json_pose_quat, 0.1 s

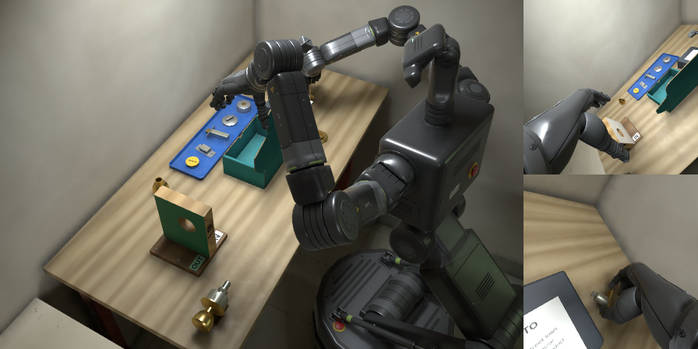R 589 -190 847, -5 -4 -100, 66 -75 0, 23, tips 15 21 124, 15 74 125, 6 44 74, -10 40 66, -21 39 60. L 336 378 1238, 0 0 -100, -100 0 0, 96, tips 15 12 123, 21 -106 124, 4 -106 125, -13 -107 122, -28 -104 102. Base. Camera -249 964 1939, 46 -50 -74, -74 -67 0
{"right": {"position": [0.589, -0.190, 0.847], "rotation": [0.011, 0.936, 0.351, -0.030], "gripper": 0.023, "thumb": [0.015, 0.021, 0.124], "index": [0.015, 0.074, 0.125], "middle": [0.006, 0.044, 0.074], "ring": [-0.010, 0.040, 0.066], "little": [-0.021, 0.039, 0.060]}, "left": {"position": [0.336, 0.378, 1.238], "rotation": [0.001, 0.708, -0.706, 0.001], "gripper": 0.096, "thumb": [0.015, 0.012, 0.123], "index": [0.021, -0.106, 0.124], "middle": [0.004, -0.106, 0.125], "ring": [-0.013, -0.107, 0.122], "little": [-0.028, -0.104, 0.102]}, "base": [0.000, 0.000, 0.000]}

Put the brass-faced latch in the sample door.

{"right": {"position": [0.588, -0.190, 0.828], "gripper": 0.017, "thumb": [0.015, 0.025, 0.124], "index": [0.015, 0.070, 0.125]}}
